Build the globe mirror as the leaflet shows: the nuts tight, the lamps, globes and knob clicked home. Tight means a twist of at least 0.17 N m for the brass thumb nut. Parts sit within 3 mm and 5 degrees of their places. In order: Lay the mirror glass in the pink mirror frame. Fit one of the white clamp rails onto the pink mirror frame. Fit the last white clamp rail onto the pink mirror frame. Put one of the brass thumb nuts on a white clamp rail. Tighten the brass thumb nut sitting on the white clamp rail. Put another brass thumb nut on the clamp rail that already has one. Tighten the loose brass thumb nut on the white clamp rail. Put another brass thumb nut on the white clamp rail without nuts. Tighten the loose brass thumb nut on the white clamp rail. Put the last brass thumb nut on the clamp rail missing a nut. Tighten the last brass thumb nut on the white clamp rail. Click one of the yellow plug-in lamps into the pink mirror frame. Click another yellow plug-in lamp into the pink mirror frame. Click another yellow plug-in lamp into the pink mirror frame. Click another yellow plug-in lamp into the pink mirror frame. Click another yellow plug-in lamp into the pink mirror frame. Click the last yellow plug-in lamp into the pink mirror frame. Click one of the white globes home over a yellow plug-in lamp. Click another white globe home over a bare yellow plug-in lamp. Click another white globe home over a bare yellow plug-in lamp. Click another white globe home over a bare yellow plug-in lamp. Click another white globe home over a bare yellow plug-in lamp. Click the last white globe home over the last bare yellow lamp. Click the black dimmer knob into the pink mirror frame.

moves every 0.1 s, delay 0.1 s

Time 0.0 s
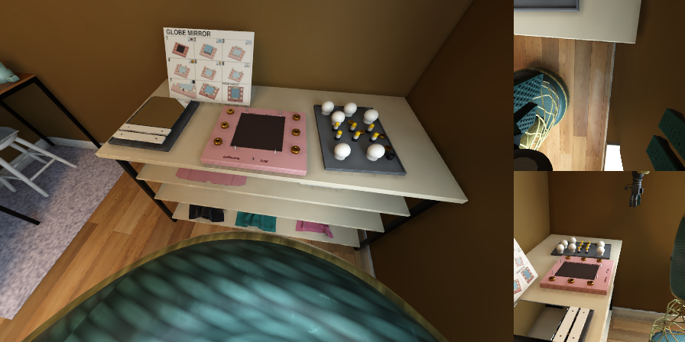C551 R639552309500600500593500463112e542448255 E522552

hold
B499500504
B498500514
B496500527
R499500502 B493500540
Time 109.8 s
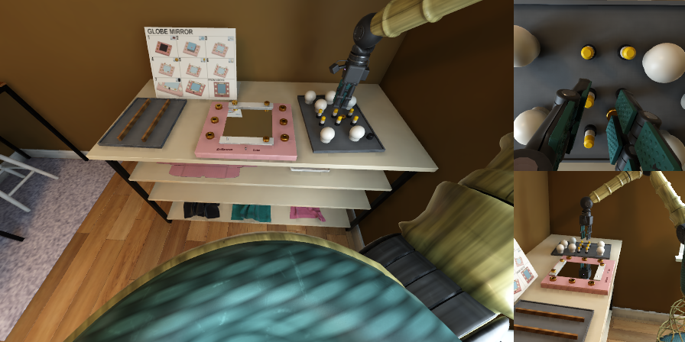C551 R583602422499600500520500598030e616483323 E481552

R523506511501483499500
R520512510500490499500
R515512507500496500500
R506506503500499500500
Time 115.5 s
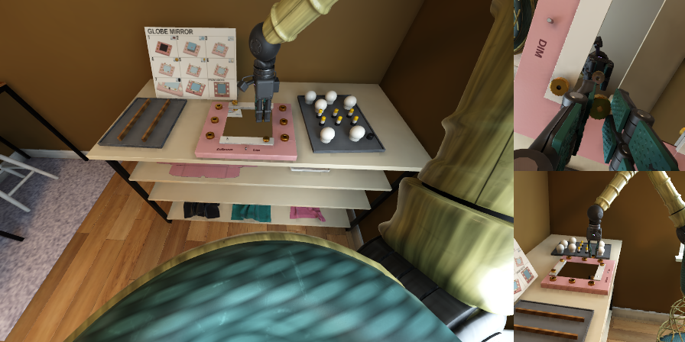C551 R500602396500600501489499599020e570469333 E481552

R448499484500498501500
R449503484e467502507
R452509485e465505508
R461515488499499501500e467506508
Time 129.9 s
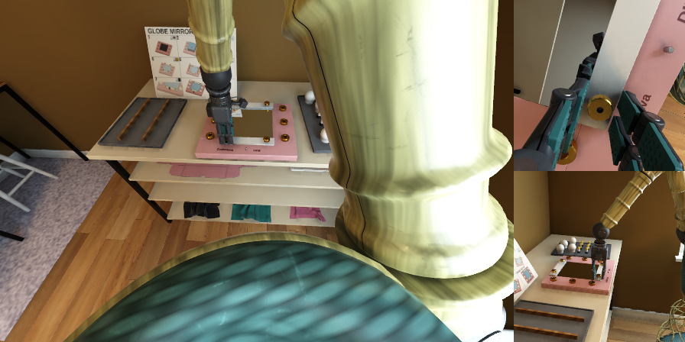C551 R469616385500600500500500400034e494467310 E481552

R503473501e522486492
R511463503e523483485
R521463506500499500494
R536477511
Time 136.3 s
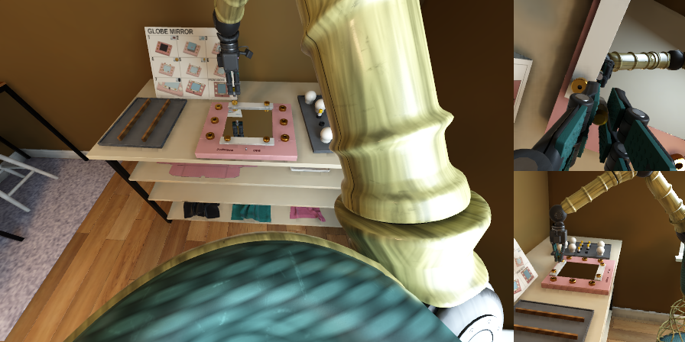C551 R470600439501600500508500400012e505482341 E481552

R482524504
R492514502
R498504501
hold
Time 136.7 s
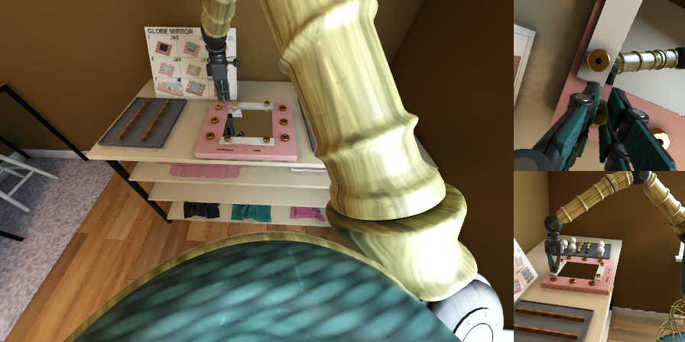C551 R460609441500600500508500400012e498490344 E481552

hold
R489502498
R479504497
R481503498
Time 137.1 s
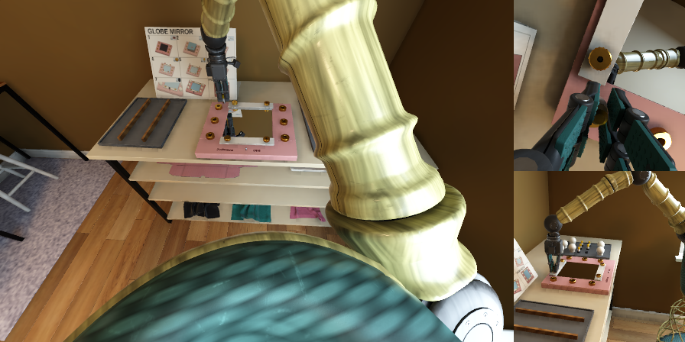C551 R459609441500600500508500400012e497490344 E481552

R489502498
R496503499
R499505500
R500507500
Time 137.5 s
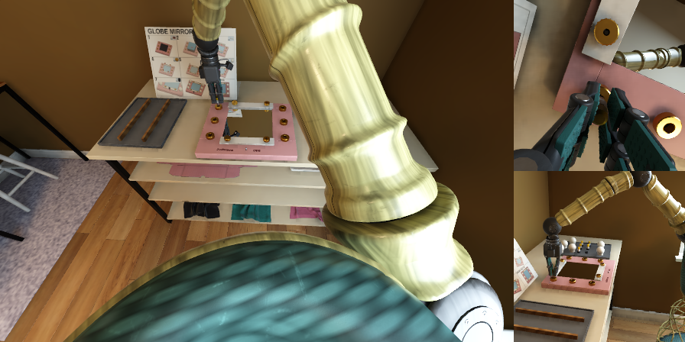C551 R453611440500600500508500400012e494493344 E481552

R500508500
R500508500
R500511499
R500511500
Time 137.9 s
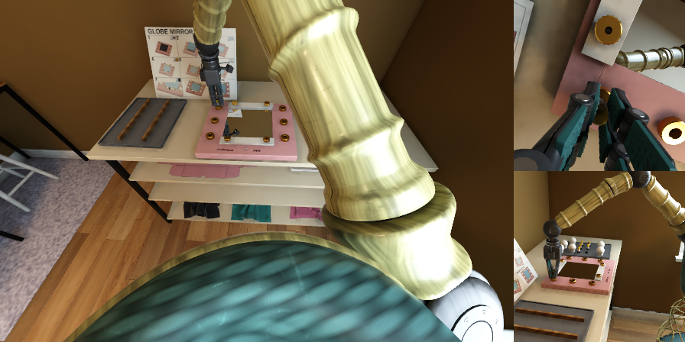C551 R453615440500600500508500400012e493494345 E481552

R501511500
R501511499
hold
hold
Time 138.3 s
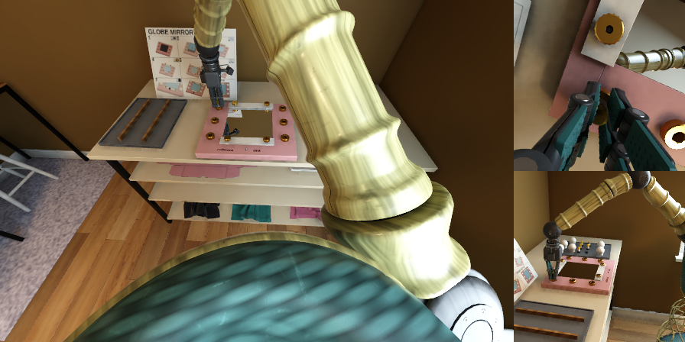C551 R453615441500600501508501400012e493495346 E481552

R500504499
R500499499e505498501
R500498499e505498501
R501497499e503499501
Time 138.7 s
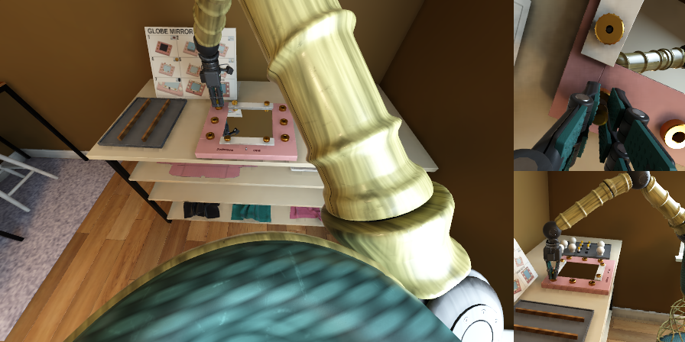C551 R453615440501600501508501400012e494494345 E481552

hold
hold
R501497499499501501516
hold
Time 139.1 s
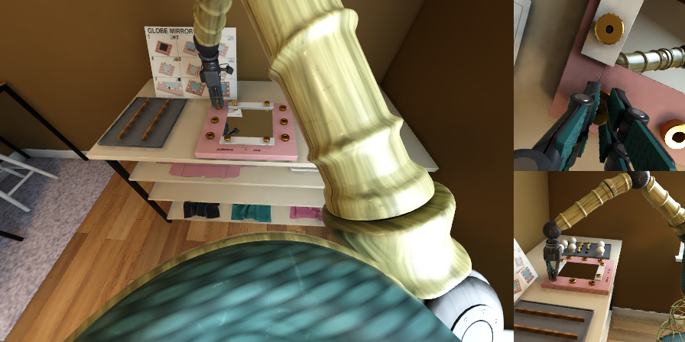C551 R453615440500600500508500400014e494494346 E481552

hold
R499500500
R499499500
R500488500
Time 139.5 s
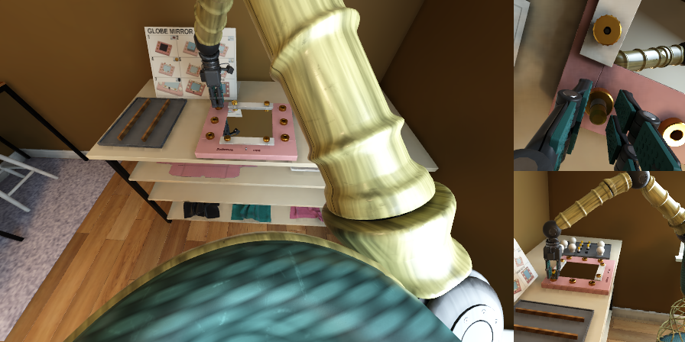C551 R453614440500600500507500400028e494494346 E481552

R502475499
R511466497
R522466495
R537478493
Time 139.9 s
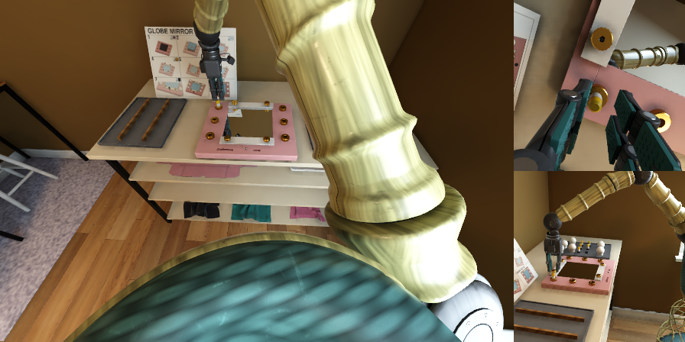C551 R458602439500600500507500400028e499486341 E481552

R547493492
R551500491
R552500491
R552500490e531483495
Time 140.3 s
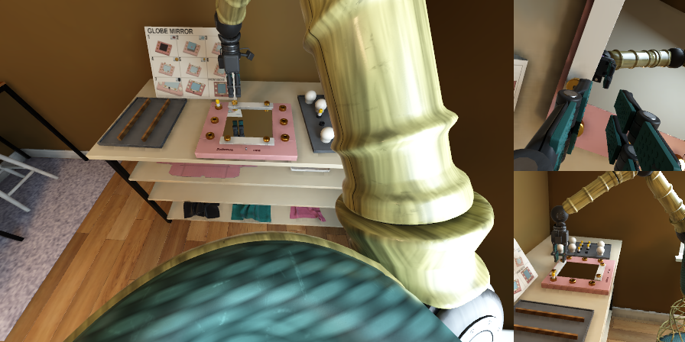C551 R479600436499600500507500400028e510478338 E481552

R553500490e533484496
R552500491e531486495
R551500490500499499500e530488495
R551500491
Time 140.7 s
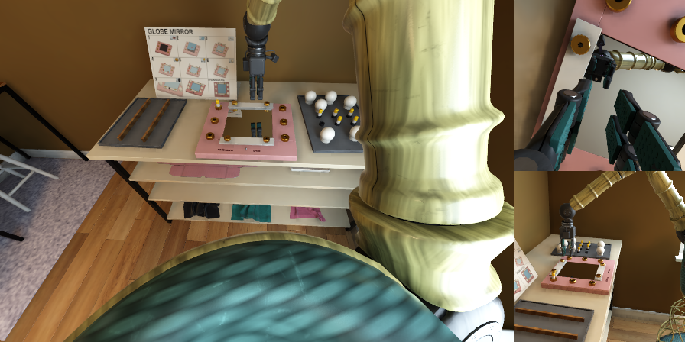C551 R499600432499600500507500400028e521473337 E481552

R552500490
R552500491
R551500490
R552500491
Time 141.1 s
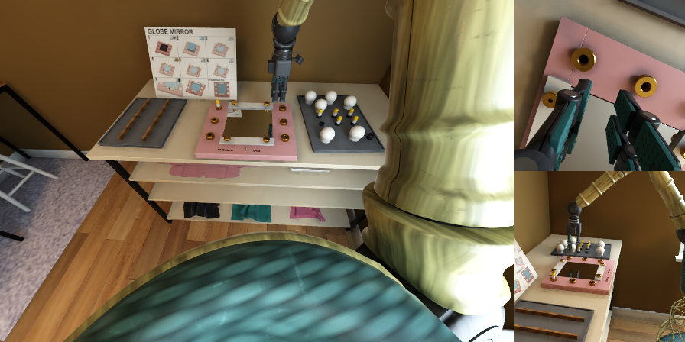C551 R525600427500600500508500400028e538468334 E481552

R552500491e533494494
R551500491
R552500490
R552499490
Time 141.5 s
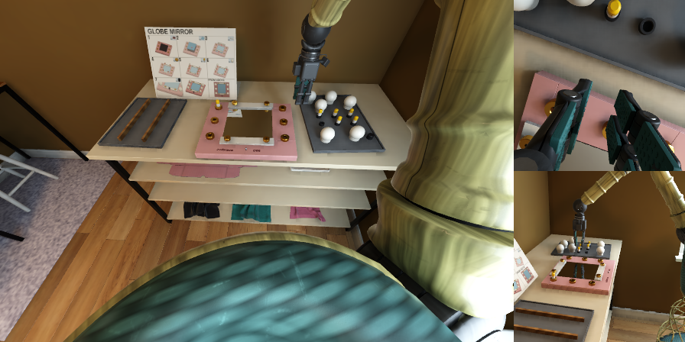C551 R548600424500600500508500400028e552465331 E481552

R552499490
R551500491e532499493
R551501491
R549505491
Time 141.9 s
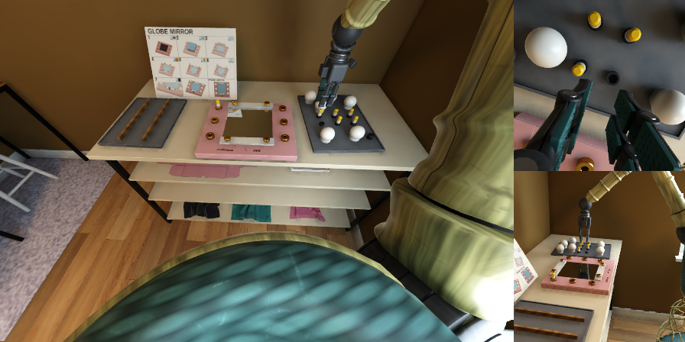C551 R570600420499600500508500400028e567465328 E481552

R545509492
R534513494
R521514496
R509509498
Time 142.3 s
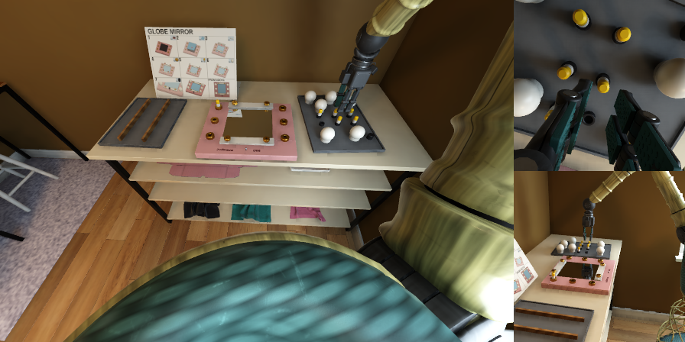C551 R585605417499600500508500400028e575467328 E481552

hold
hold
hold
R500513500e504506506
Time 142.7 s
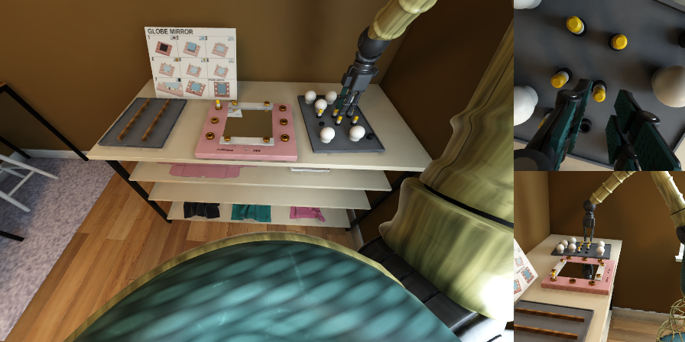C551 R586606417500600500508500400028e576467329 E481552

R500525500
R501530500
R500525500
R499516499
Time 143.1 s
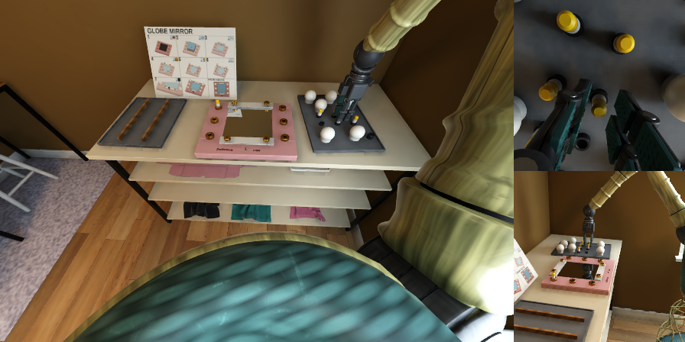C551 R587617417500600500508500400028e577472334 E481552

R499507499
hold
hold
R499499500500500500472
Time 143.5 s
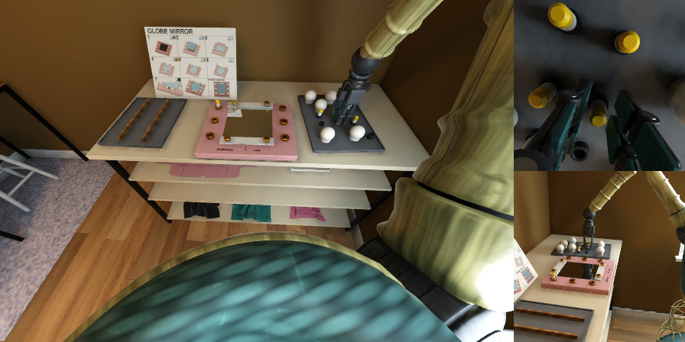C551 R587619417500600500508500400028e577473336 E481552

hold
hold
hold
R500498500
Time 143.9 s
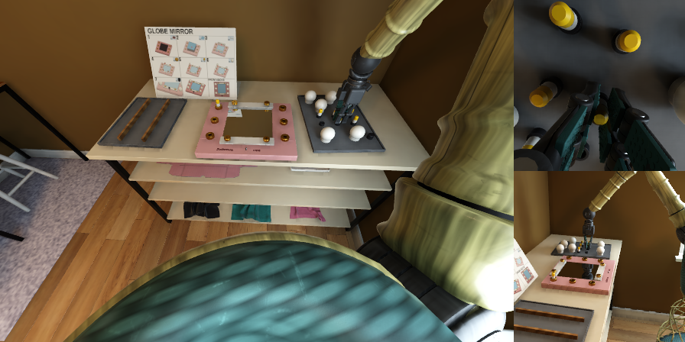C551 R586619417500600500508500400012e577473336 E481552

R500487500
R500474499
R498460499e498483478
R492454499e495481476
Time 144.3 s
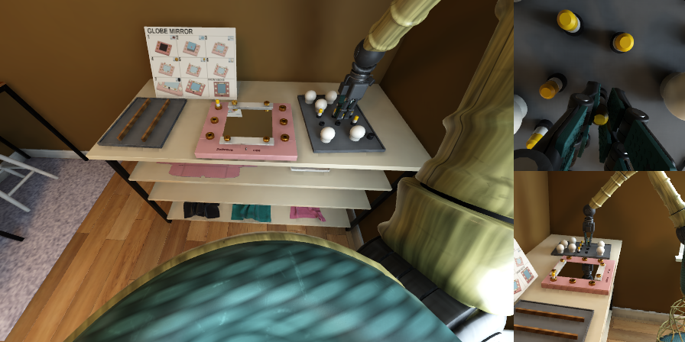C551 R586609417500600500508500400011e577468330 E481552

R477464500e484484483
R460480500e474489492
R449492501e469493498
R447497500e469495501
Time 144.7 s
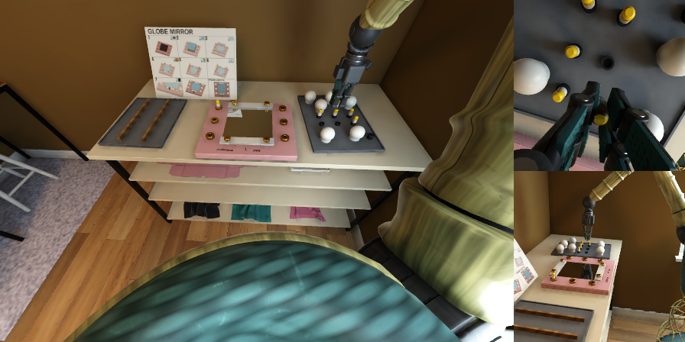C551 R571599417501600500508500400011e567463325 E481552

R447499499e470497501
R446500499e470498501
R446500500
R447499500
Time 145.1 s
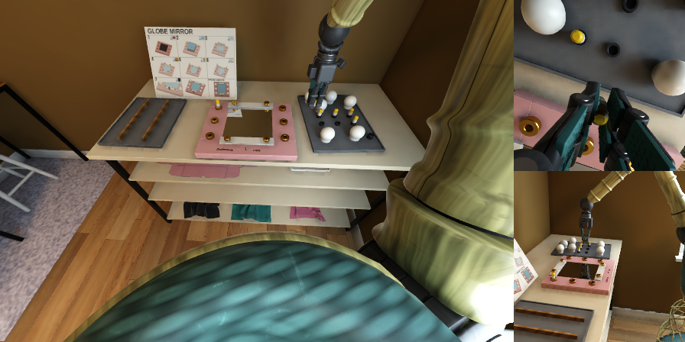C551 R548599417501600500508500400011e552462326 E481552

R447499500
R447499499
R447500499e473502500
R447500500
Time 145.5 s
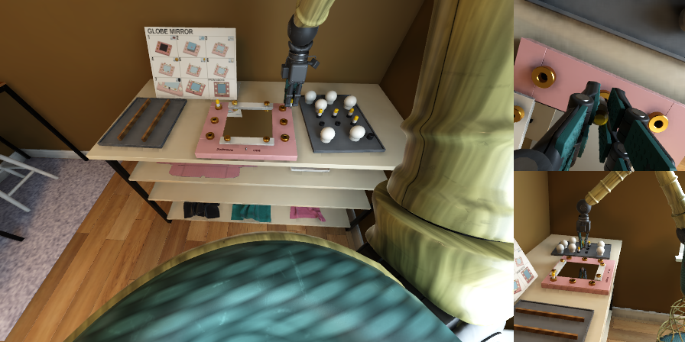C551 R525599416501600500508500400011e538462326 E481552

R447499500
R447499500
R447499500
R447500499e472506500
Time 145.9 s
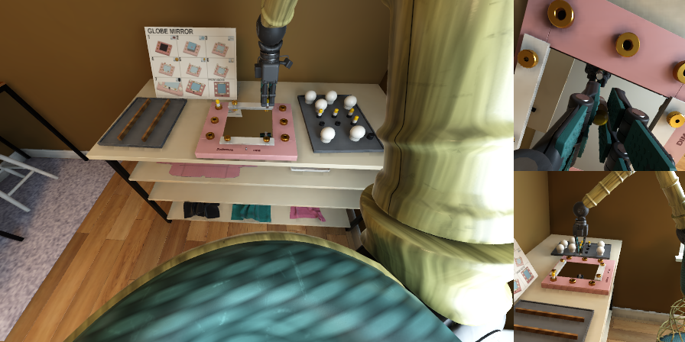C551 R505599416501600500508500400011e527464326 E481552

R447500499
R448500500
R447499500
R447500499
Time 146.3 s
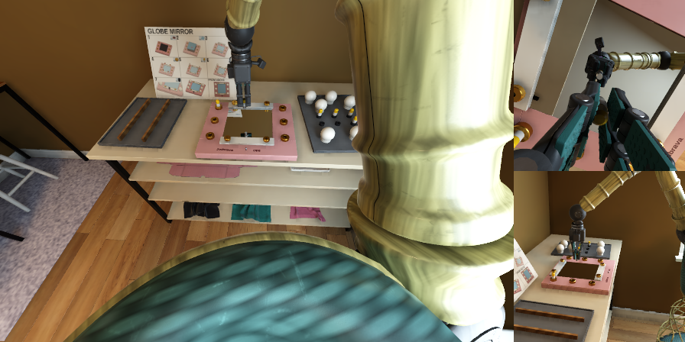C551 R482599416501600500508500400011e513467325 E481552

R452509500
R458518500e477516508
R470523500
R482523500
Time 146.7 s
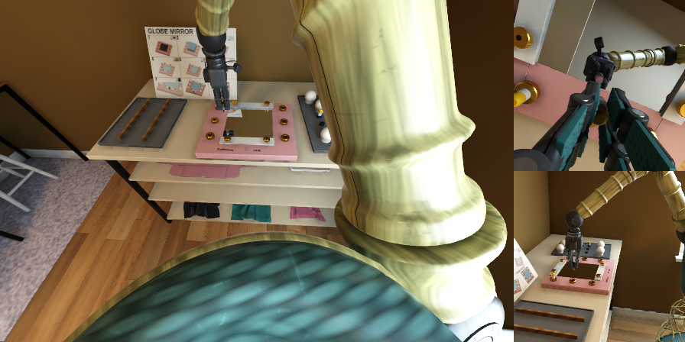C551 R461605416501600500508500400011e498475327 E481552

R493514500
hold
hold
hold
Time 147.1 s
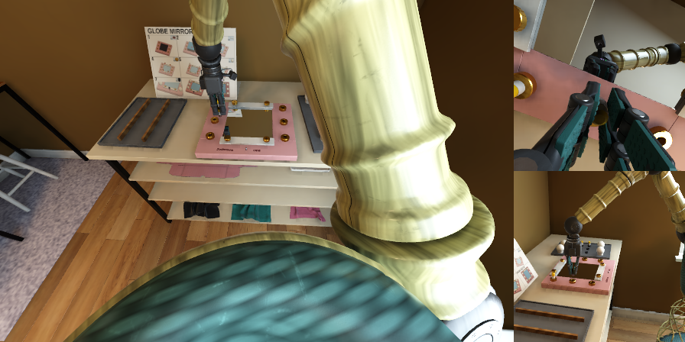C551 R459609416500600500508500400011e497477329 E481552

hold
R490502499
R481504498
R482504498
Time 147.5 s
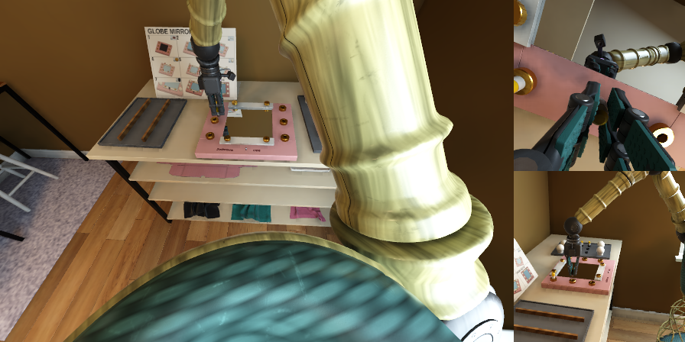C551 R455610416500600500508500400011e494478329 E481552

R490502499
R497502499
R499504500
R499507500
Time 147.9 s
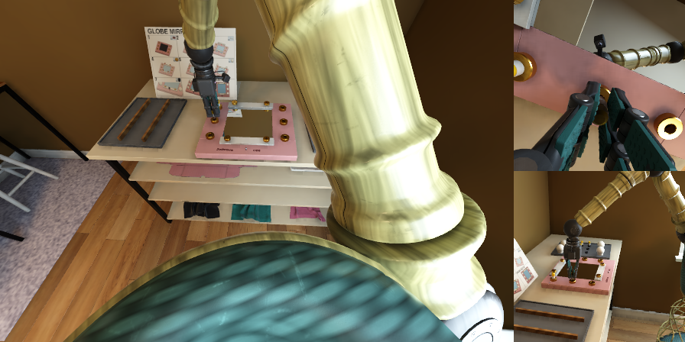C551 R452611415500600500508500400011e492479329 E481552

R500508500
R500509499
R500510500
R500511500
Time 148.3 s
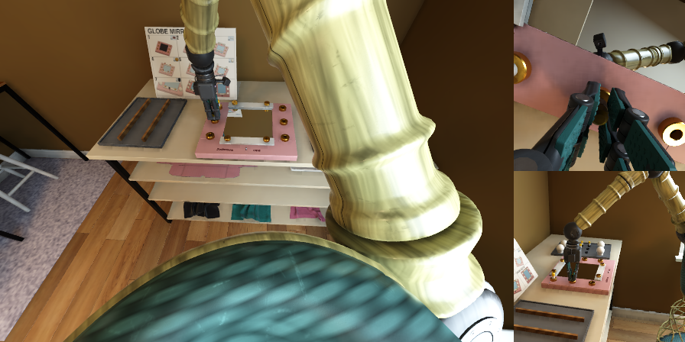C551 R452615415500600500508500400011e492481330 E481552

R500511500
R500512500
hold
hold
R500505500
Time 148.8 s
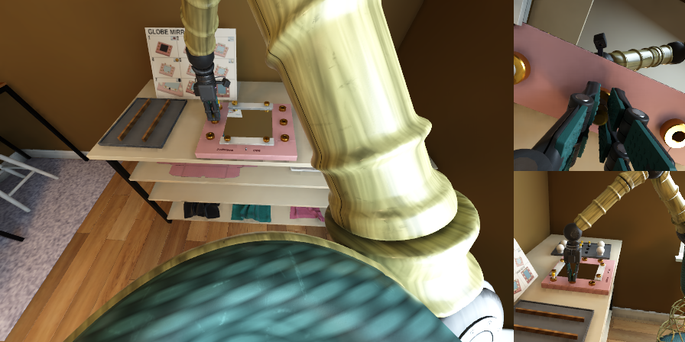C551 R452615416500600500508500400011e491482331 E481552

R500499500
R500498500
hold
hold
R500498500500500500516
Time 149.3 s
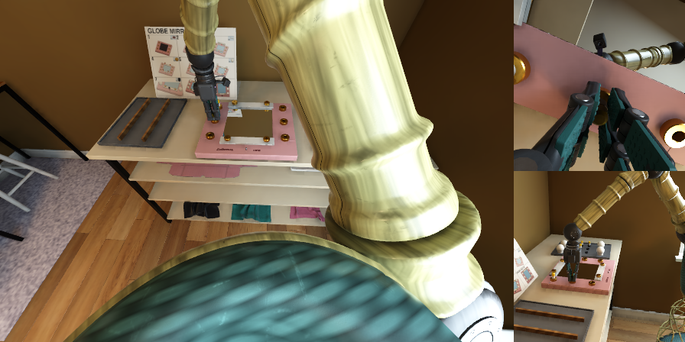C551 R452615415500600500508500400011e491481330 E481552

hold
hold
hold
R500493500
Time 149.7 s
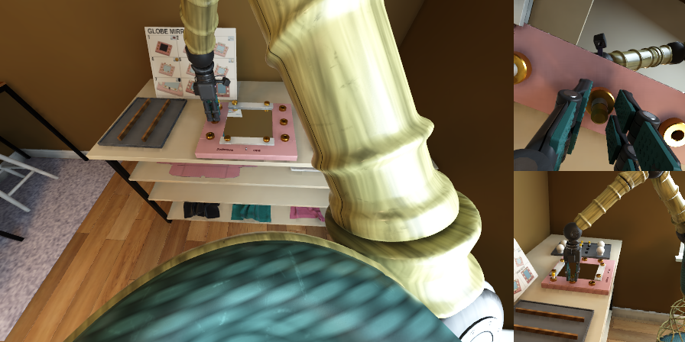C551 R452614416500600500508500400028e491481330 E481552

R500481499
R506470500e512485491
R517465501
R531473503
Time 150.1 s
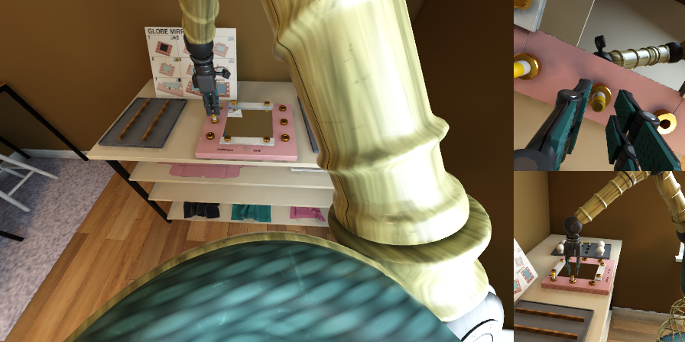C551 R456604416500600500508500400028e496475326 E481552

R543487504
R550497506
R553500507
R553501506
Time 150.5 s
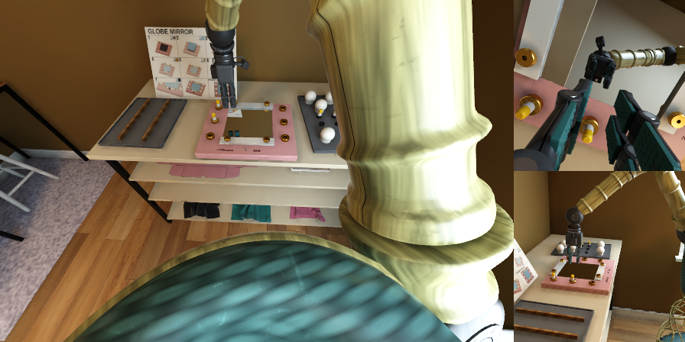C551 R473600418500600500508500400028e505471326 E481552

R552500505e533493506
R552500505
R552500506
R552500506
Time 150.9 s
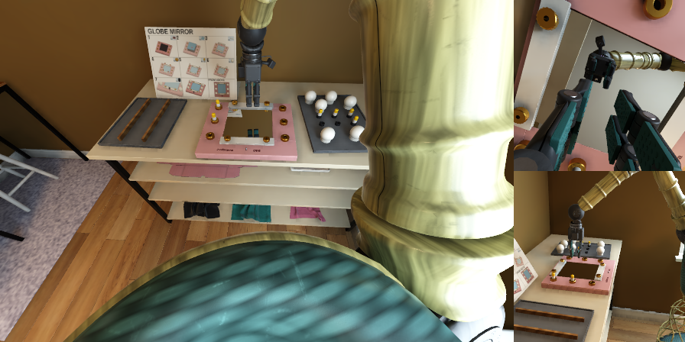C551 R499600421500600500508500400028e522467329 E481552

R552500506
R552500505e533497504
R552500505
R552500506
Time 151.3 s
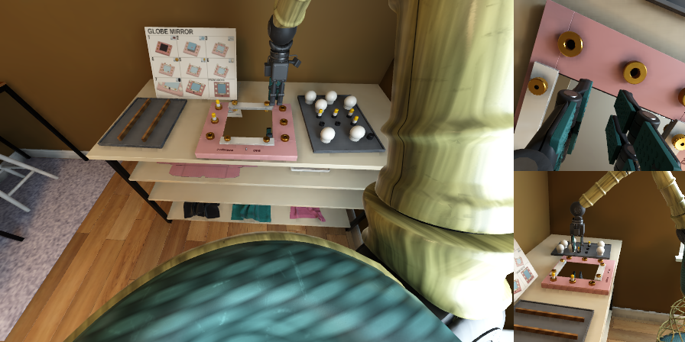C551 R519600423500600500508500400028e533466331 E481552

R551500506
R552500505
R553500505e533502502
R552500506
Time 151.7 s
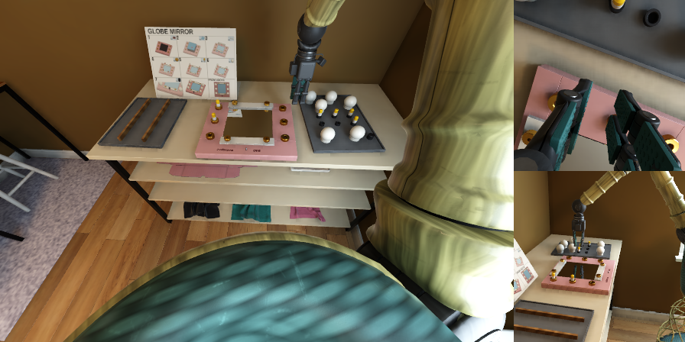C551 R545600426500600500508500400028e551466333 E481552

R552499506
R552499506
R552500505
R550503505e531507503
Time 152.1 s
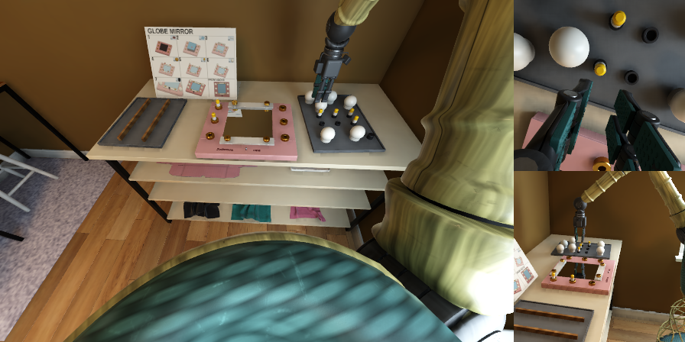C551 R565600428500600500508500400028e561468333 E481552

R548507505e531509505
R540512504
R527514503
R515512501
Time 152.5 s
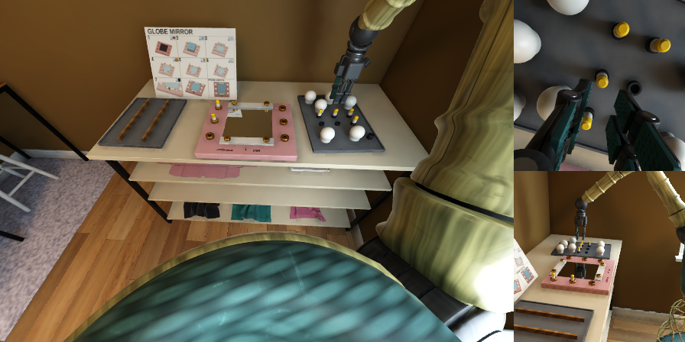C551 R585605430499600500508500400028e575473336 E481552

R505505500
hold
hold
hold
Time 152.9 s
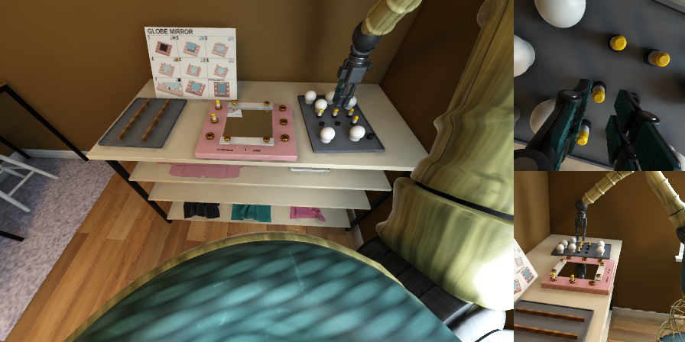C551 R586606430500600500508500400028e576473337 E481552

R499512500
R499525500
R500530501
R500526500
